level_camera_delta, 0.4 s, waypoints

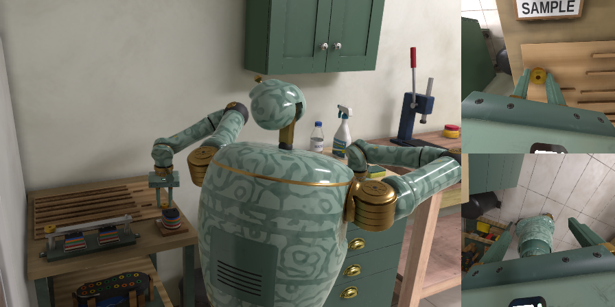R 429 628 1242, 0 100 0, 87 0 -49, 110. L -231 676 1363, -1 100 -1, -99 -1 -17, 30. Base. Camera 1564, 1 33 94, 100 -2 0

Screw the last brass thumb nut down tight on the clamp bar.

R500500500 L500482498500499500488 B500500500
